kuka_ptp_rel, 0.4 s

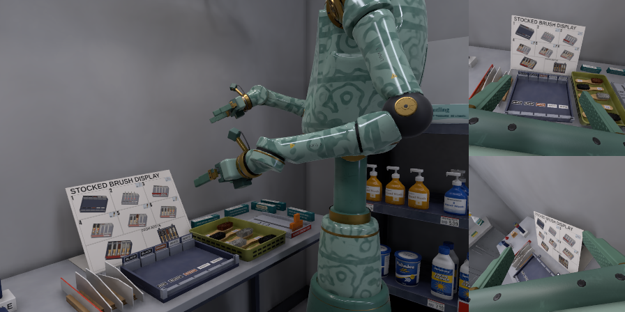R joints 2 33 -10 115 -147 47 -7, 495 -226 1301, 81 45 -38, 37 -89 -26, 110. L joints -24 27 -4 105 88 -29 118, 368 237 1143, 76 -50 -41, -58 -81 -8, 110. Torso joints 698. Base. Camera 117 1137 1338, 21 -97 -14, -98 -21 -3

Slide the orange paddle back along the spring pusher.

R: PTP_REL {A1 0.03, A2 0.03, A3 0.00, A4 -0.08, A5 0.11, A6 -0.04, A7 -0.05}
L: PTP_REL {A1 0.04, A2 -0.02, A3 -0.03, A4 0.00, A5 -0.14, A6 -0.01, A7 0.12}
SET_base({forward 8.5, left 7.5, turn_left 14.36})
